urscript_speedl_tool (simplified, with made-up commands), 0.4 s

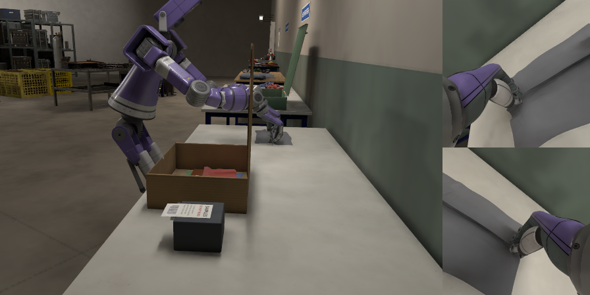R 267 430 1834, 0 100 0, 100 0 -9, 0, tips 16 37 126, 22 51 126, 4 51 126, -13 47 122. L 289 431 2067, 0 100 0, -100 0 9, 0, tips 15 -40 125, 21 -54 126, 4 -50 126, -13 -47 122. Base. Camera 1251, 0 25 97, 100 -1 0

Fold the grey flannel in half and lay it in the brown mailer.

right: speedl(in_tool([0.002, -0.007, -0.099, -0.05, 0.00, 0.02]), a=5)
right: rq_move(255)
right: set_thumb([0.000, 0.000, 0.000])
right: set_index([0.000, 0.000, 0.000])
right: set_middle([-0.001, -0.002, -0.001])
right: set_ring([0.000, 0.000, 0.000])
left: speedl(in_tool([0.002, 0.007, -0.102, 0.04, -0.01, 0.00]), a=5)
left: rq_move(255)
left: set_thumb([0.000, 0.000, 0.000])
left: set_index([0.000, 0.000, 0.000])
left: set_middle([0.000, 0.000, 0.000])
left: set_ring([0.000, 0.000, 0.000])
set_base([0.000, 0.000, 0.000])
